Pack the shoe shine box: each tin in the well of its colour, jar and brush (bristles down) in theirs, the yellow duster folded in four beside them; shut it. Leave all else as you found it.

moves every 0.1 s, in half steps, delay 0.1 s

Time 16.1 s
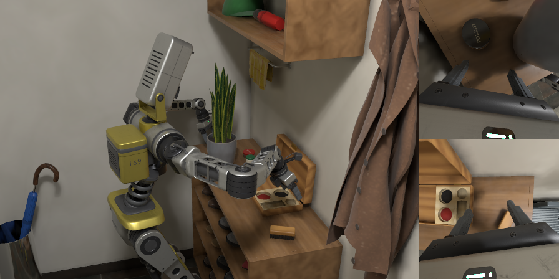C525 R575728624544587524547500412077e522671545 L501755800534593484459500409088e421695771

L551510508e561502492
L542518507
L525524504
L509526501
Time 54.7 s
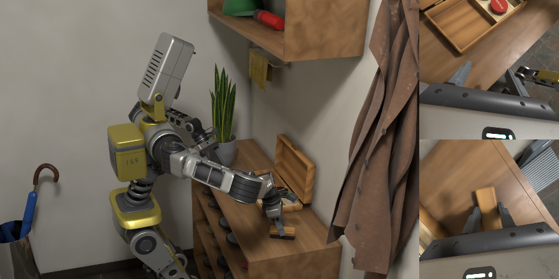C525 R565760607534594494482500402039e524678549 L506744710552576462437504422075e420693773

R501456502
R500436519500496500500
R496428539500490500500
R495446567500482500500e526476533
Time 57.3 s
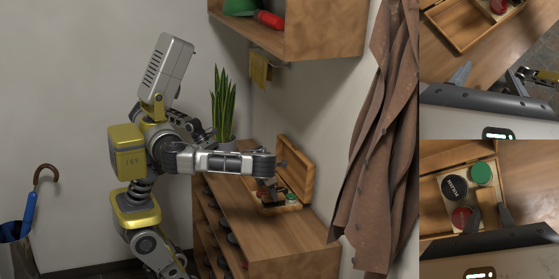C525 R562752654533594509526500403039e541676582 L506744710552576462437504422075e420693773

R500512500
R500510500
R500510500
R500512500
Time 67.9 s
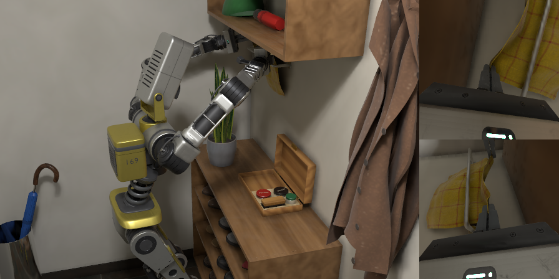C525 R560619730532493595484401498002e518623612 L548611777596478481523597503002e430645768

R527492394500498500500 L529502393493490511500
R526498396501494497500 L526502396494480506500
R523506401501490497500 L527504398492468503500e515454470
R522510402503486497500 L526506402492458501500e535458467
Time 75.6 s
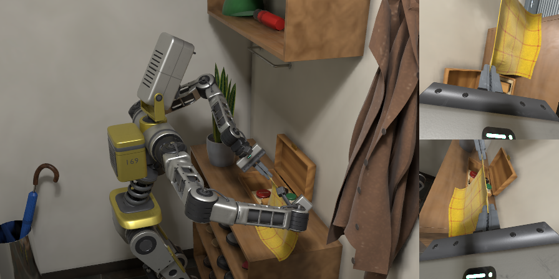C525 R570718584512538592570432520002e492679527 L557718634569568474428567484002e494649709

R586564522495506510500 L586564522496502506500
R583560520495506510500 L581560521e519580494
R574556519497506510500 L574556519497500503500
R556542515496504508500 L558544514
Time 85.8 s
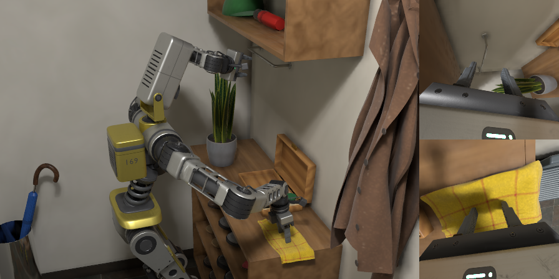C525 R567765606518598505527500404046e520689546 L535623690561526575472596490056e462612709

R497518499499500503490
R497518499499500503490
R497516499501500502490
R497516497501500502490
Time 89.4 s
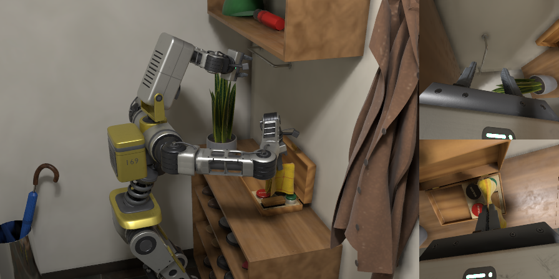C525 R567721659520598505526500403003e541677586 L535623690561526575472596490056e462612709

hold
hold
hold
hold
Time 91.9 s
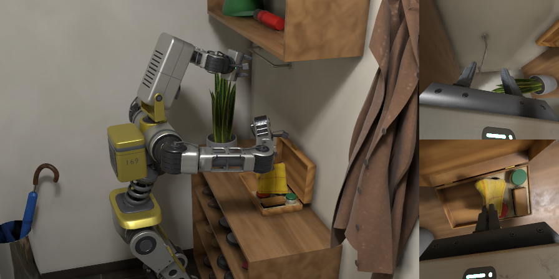C525 R561734683523597505525500403003e541683608 L535623690561526575472596490056e462612709

R481552574
R481552570
R483552567
R483552563
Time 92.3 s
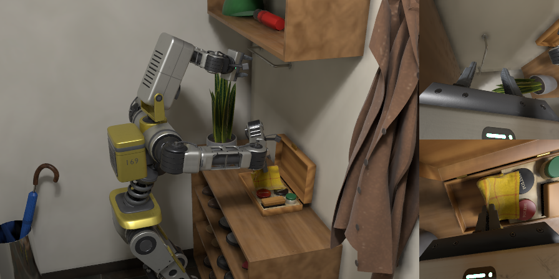C525 R557745699523597505525499403003e536688624 L535623690561526575472596490056e462612709

R485550554
R487546542
R493540534
R494536527
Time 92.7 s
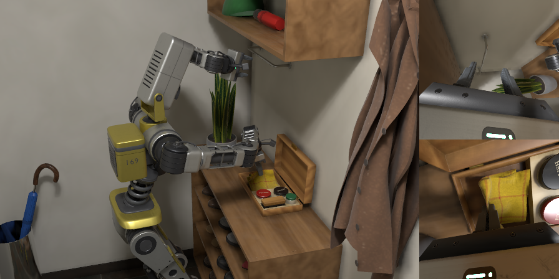C525 R554756710524597506525499403003e529693637 L535623690561526575472596490056e462612709

R495522516
hold
hold
hold
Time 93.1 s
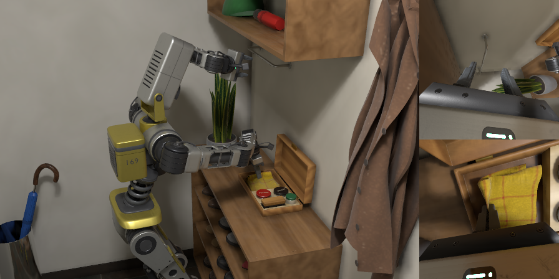C525 R553761714524597506525500403003e525696642 L535623690561526575472596490056e462612709

hold
R500500500500500500515
hold
hold
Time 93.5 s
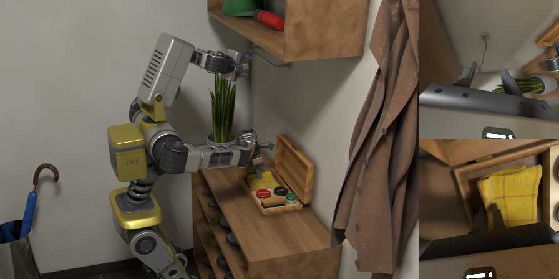C525 R553761714524597506525500403018e525695641 L535623690561526575472596490056e462612709

hold
R500496500
R498482507
R498464511
R491444503503500501500
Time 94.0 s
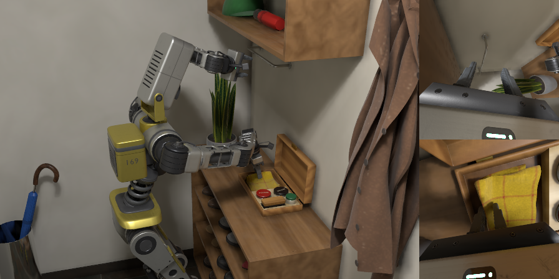C525 R553760714524597506525500403018e525695642 L535623690561526575472596490056e462612709

R485430488505500502500
R486426477
R487434475504500501500
R489452480
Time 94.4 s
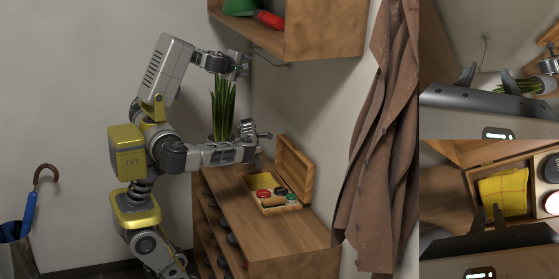C525 R550747714523597508525502403018e530689637 L535623690561526575472596490056e462612709

R493468485503500501500
R495480491
R496486493501500502500
R496490495
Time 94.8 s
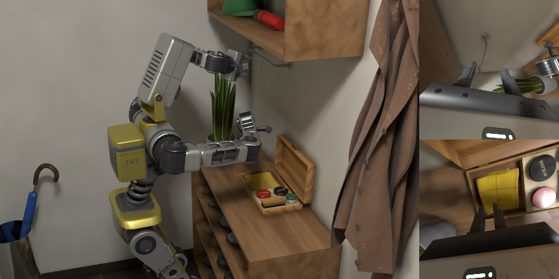C525 R548737710523597511525505403018e533685632 L535623690561526575472596490056e462612709

hold
R502498499
hold
R500500500
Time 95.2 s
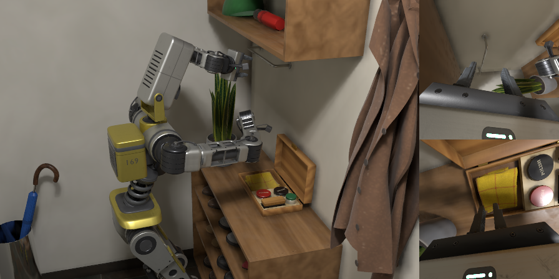C525 R548736709522597511525505403018e534685631 L535623690561526575472596490056e462612709

hold
R501498497502500499540
R509484484502500495540
R519466470503500490536
R531448454506500485500
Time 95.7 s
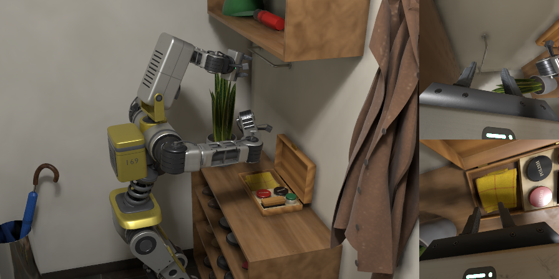C525 R549735708524596512525505403054e535684629 L535623690561526575472596490056e462612709

R539434440507502483500
R544428432508502480500
R547426433507502478500
R557428443507502477500
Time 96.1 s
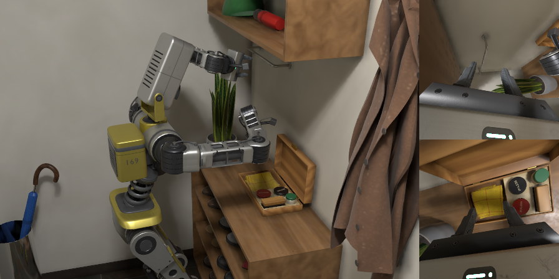C525 R557721696536592516525507403059e540678615 L535623690561526575472596490056e462612709

R567432456507502477500
R575450483506502479500
R577468508504502482500
R561484519501500485500
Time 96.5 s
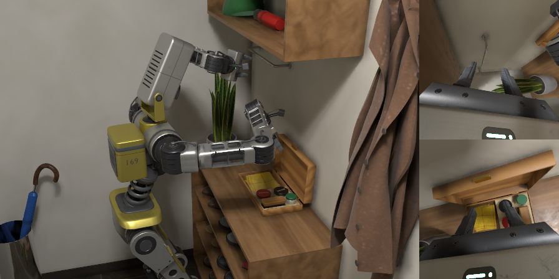C525 R568708686549585520525508404059e542672604 L535623690561526575472596490056e462612709

R542494519501500489500
R524498515
R516500509501500497500
R509500508
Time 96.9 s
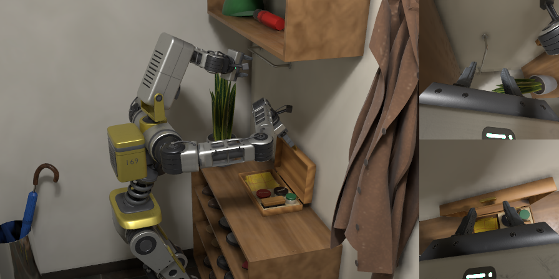C525 R581705690557579521525507403059e541671608 L535623690561526575472596490056e462612709

R506502504
hold
hold
R500500500
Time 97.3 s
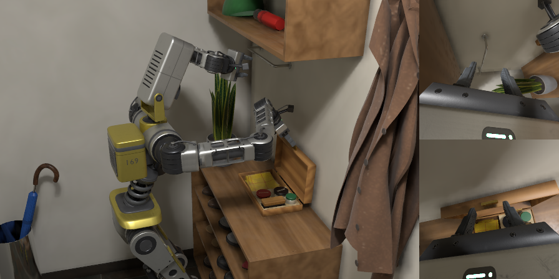C525 R582705691558579521526507404059e541672609 L535623690561526575472596490056e462612709

hold
R503502501
R510512503
R517522507
R522528507
R520528508499500498500
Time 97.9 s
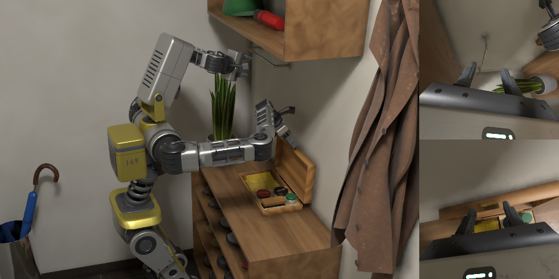C525 R584708692558579521525507404059e541673610 L535623690561526575472596490056e462612709

R512518504
hold
hold
hold
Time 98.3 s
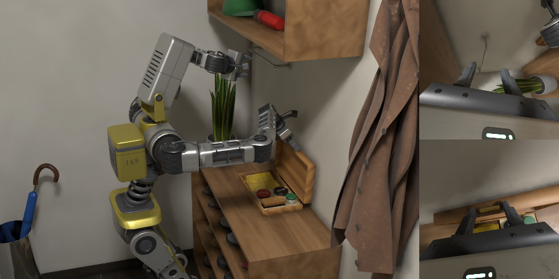C525 R587712693558579521526507404059e541675611 L535623690561526575472596490056e462612709

R500500500500500500474
hold
hold
hold
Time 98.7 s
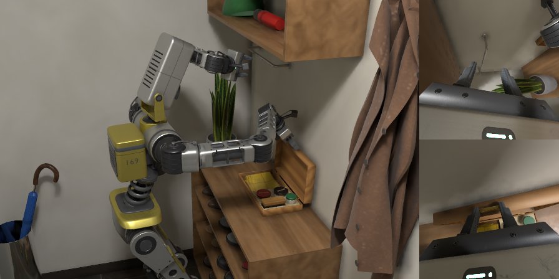C525 R587712693558579521526506404044e541675611 L535623690561526575472596490056e462612709

R498500501
R487498498
R473498494
R456500490
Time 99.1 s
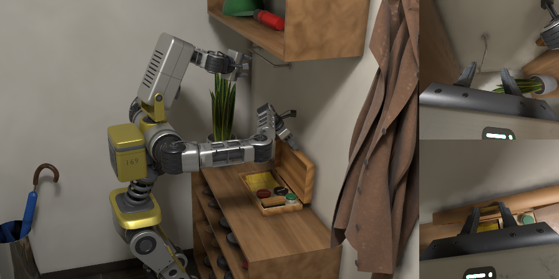C525 R585711692559578520526506403044e541675611 L535623690561526575472596490056e462612709

R442504486503500503500
R426512481
R414520478
R412532477
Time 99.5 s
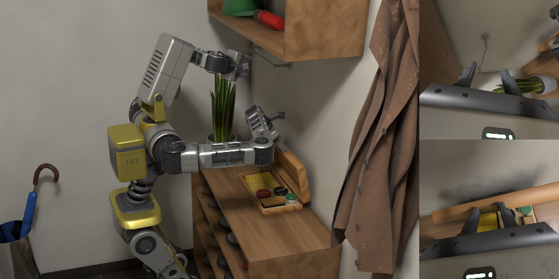C525 R571712689559578521526507404044e542675606 L535623690561526575472596490056e462612709

R416542478499500504500e501512491
R421552480
R428562480
R435572482
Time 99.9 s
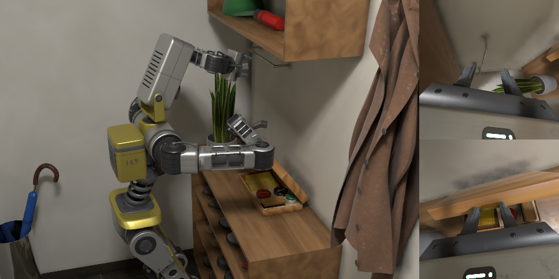C525 R553721684558579521526507404044e542678604 L535623690561526575472596490056e462612709

R442578484499502504500
R453580486
R463578489
R477568493
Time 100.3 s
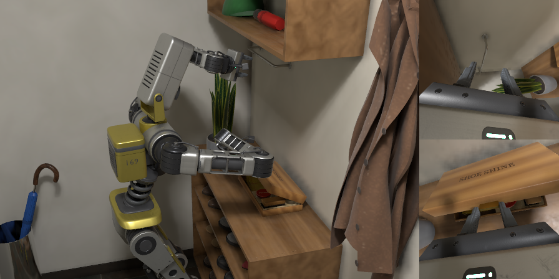C525 R541736681556580522527507404044e541687604 L535623690561526575472596490056e462612709

R484558495
R492546496501504502500
R495538498
R499530498
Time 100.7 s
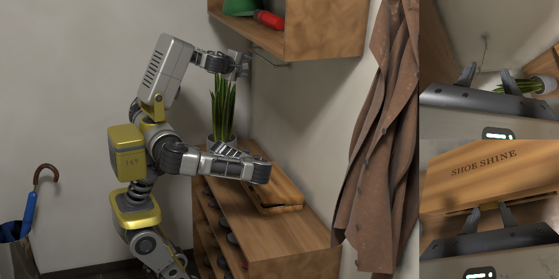C525 R537748680556580522527507404044e540694605 L535623690561526575472596490056e462612709

R500524500
R502518499e496506506
R502514499e498500505
R503512501
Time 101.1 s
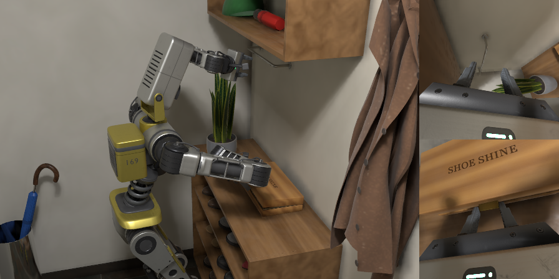C525 R536752680556580521527507404044e539697605 L535623690561526575472596490056e462612709

R503510501
R504506501
R504504501
R504504501
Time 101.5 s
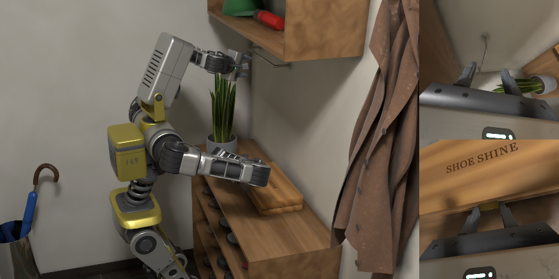C525 R536754680556580521527507404044e539697605 L535623690561526575472596490056e462612709

R504506501
hold
R504504501
hold
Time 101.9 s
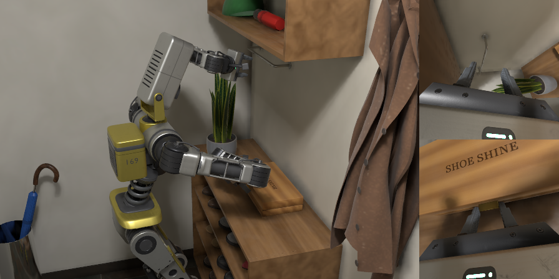C525 R536755680556580521527507404044e539698605 L535623690561526575472596490056e462612709

hold
hold
R500500500500500500500
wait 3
R500500500500500500518
hold
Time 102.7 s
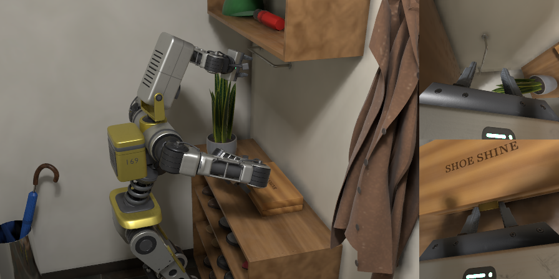C525 R536756680556580521527507404044e539698605 L535623690561526575472596490056e462612709

hold
hold
R497494499
R487478494500502500500
R478458486501504502500
